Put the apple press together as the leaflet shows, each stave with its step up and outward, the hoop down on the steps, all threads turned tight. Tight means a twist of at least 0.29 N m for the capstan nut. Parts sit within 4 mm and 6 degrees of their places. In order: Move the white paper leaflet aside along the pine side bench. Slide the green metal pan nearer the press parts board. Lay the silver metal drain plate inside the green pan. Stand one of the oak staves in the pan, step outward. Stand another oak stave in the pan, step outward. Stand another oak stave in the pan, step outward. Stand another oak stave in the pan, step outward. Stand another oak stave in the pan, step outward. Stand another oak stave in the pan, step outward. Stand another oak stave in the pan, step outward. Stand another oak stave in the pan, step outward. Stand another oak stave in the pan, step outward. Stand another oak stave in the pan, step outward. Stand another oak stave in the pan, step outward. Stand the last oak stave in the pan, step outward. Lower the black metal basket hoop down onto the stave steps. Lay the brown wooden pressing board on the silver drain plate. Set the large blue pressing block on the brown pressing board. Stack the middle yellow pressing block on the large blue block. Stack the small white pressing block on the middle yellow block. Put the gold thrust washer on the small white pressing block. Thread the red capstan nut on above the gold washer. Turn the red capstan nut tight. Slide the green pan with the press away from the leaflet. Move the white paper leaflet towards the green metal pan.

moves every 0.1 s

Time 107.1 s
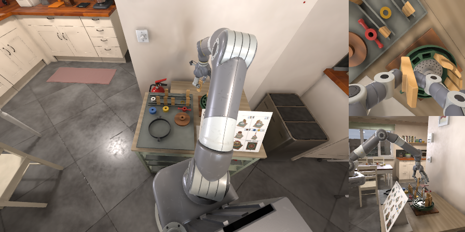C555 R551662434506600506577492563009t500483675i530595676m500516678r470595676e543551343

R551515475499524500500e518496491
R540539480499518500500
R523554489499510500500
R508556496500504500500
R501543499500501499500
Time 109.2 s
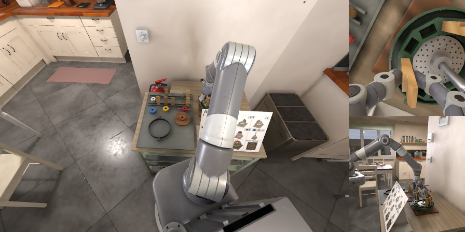C555 R565696427507600503590492544009t500483675i530595676m500516678r470595676e550562350

R500505500
R500504500
R500504500
R500503500
hold
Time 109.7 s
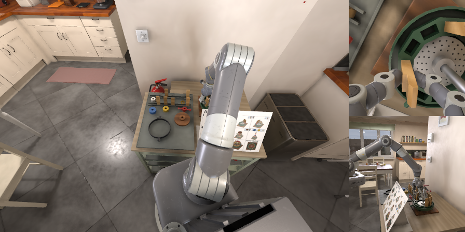C555 R565698427507600503590492544009t500483675i530595676m500516678r470595676e550564351

hold
Rt500513495m500478491
Rt500505498m500492497
Rt500499500m500501500
Rt500498500m500502500
Rt500497500m500503500
Rt500496500m500503500
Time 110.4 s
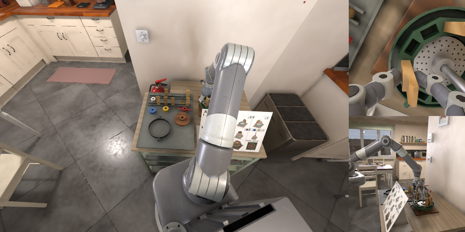C555 R565698427507600503590492544015t500480676i530595676m500519678r470595676e550564351

hold
Ri500510495r500510495
Rt500498500i500517491m500501500r500519490
Ri500517490m500501500r500520489
R500499499i500516489r500516489
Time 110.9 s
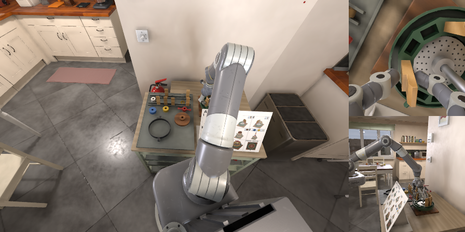C555 R565698427507600503590492544021t500477676i530608669m500521678r470612668e550564351

R500491499i500515489m500501500
R500480500t500499500r500505495e502489491
R500461500i500507494r500505496e500480485
R499446500500500500500e496473480
R493436503500498500500i500501499e493472478
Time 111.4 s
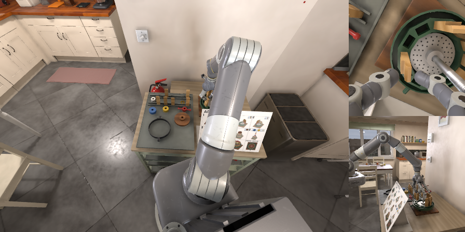C555 R565682427507600504590492544023t500476676i530621660m500522678r470617664e549555345

R485436507500494500500i500505496r500505496
R468450514499488500500i500505496r500505496
R450467521499482500500m500501500r500505496
R440489526499478500500r500504496
R437506527499477500500
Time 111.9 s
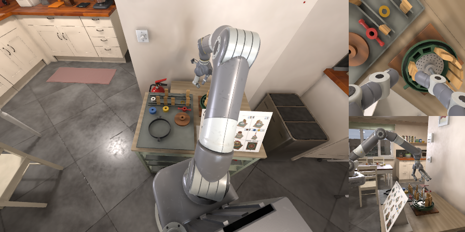C555 R545659436506600505575492565023t500476676i530624658m500522678r470623659e542550342

R438517526500477500500
R439522526500477501500t500499500
R441526525500477501500
R442530524500478500500
R444534524501479500500
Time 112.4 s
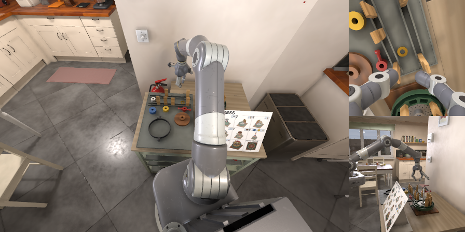C555 R512672449503600506540494591024t500475676i530623658m500523678r470625657e529566356

R445536523501480501500t500499500m500501500
R450535521501482501500
R456531519501483500500
R468522514501488500500
R481514509501493500500
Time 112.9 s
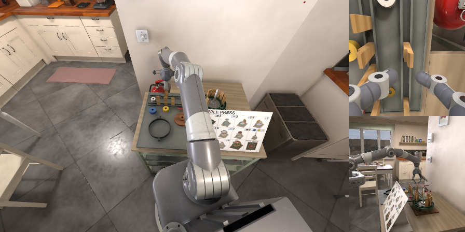C555 R487689460501600506509494599026t500474676i530623658m500524678r470625657e515591365

R492506505501497501500
R498502502501499501500
hold
hold
R501507500
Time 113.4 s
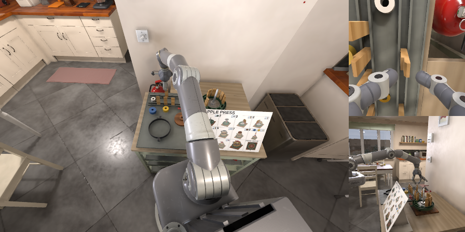C555 R484690461500600507506493600026t500474676i530623658m500524678r470625657e514593366

R501517500m500498499
R500528499t500503499i500500499m500494498r500498502e504517505
R500534499t500500501i500501499m500499500r500501500e502520505
R501530500t500504499i500501499m500494498r500498502
R500520501t500500501m500502501r500500499
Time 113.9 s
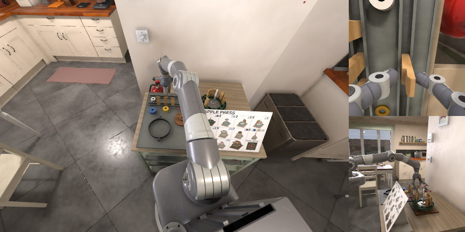C555 R484704461500600507506493600022t500475676i530621660m500520677r470625657e514602368

R500510500i500505496
Rt500499500r500504496
Ri500503497r500505496
Rt500505500m500496500
Rm500495500
